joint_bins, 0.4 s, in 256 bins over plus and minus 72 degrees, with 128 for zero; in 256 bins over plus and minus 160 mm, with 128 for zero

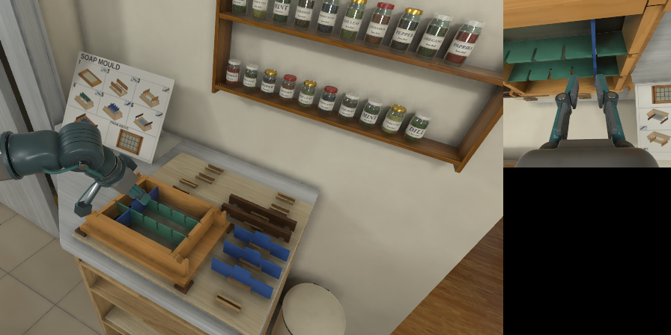R joints 41 91 19 18 17 -68 -40, 536 -332 113, 47 -4 -88, 7 100 -1, 26. Torso joints 615. Camera 142 -755 639, 76 26 -60, 42 -90 13

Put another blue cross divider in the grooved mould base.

134 130 144 144 110 132 170 69 128
